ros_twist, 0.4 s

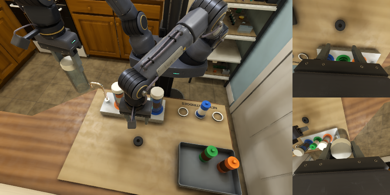R 488 -322 316, 0 0 -100, -16 -99 0, 56. L 550 -91 124, -1 0 -100, 2 -100 0, 64. Base. Camera 814 -12 660, -58 -9 -81, -17 98 1

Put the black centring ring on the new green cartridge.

right_twist: {linear: {x: 0.000, y: 0.000, z: 0.000}, angular: {x: 0.00, y: 0.00, z: 0.00}}
right_gripper: {position: 0.046}
left_twist: {linear: {x: 0.102, y: 0.021, z: -0.119}, angular: {x: 0.00, y: 0.00, z: 0.00}}
left_gripper: {position: 0.064}
cmd_vel: {linear: {x: 0.000, y: 0.000}, angular: {z: 0.000}}
